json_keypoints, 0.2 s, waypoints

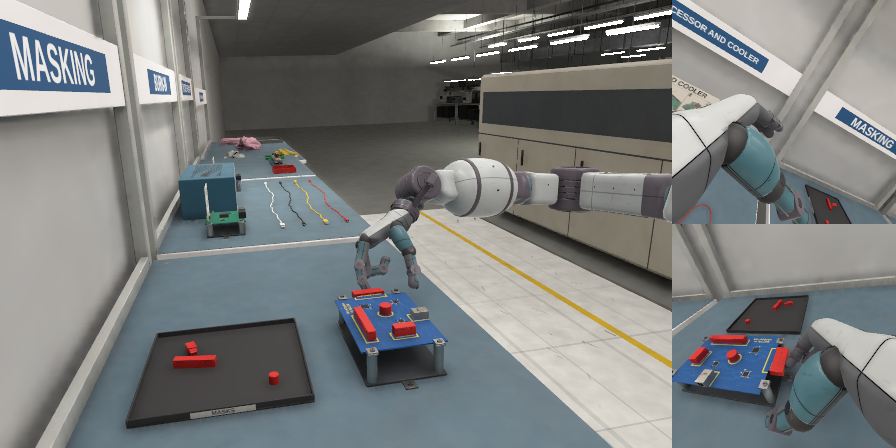R 535 -626 62, 18 62 -77, 95 -31 -3, 50, tips 21 10 153, 20 107 154, 9 54 93. L 712 37 358, 18 -92 -34, -96 -10 -26, 119, tips 21 14 152, 30 -130 154, 6 -130 154. Base. Camera 1048 146 434, -44 -86 -26, -89 46 -3
{"right": {"points": [513.2, -699.6, 153.6, 501.5, -614.6, 62.7, 568.2, -636.4, 60.8], "thumb": [21.4, 9.7, 153.4], "index": [19.8, 106.7, 154.1], "middle": [8.9, 53.9, 92.8]}, "left": {"points": [689.8, 147.2, 399.2, 645.2, 30.0, 339.9, 778.8, 43.4, 376.0], "thumb": [21.4, 13.5, 151.9], "index": [29.9, -129.6, 153.6], "middle": [5.8, -130.1, 154.5]}, "base": [0.0, 0.0, 0.000]}

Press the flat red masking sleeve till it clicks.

{"right": {"points": [520.1, -685.8, 153.2, 506.2, -600.8, 62.7, 572.9, -620.3, 60.9], "thumb": [21.4, 9.6, 153.4], "index": [22.0, 106.2, 154.6], "middle": [8.9, 54.0, 92.4]}, "left": {"points": [691.0, 149.6, 398.2, 646.4, 32.3, 339.2, 780.0, 45.8, 375.1]}, "base": [0.1, 0.2, 0.001]}
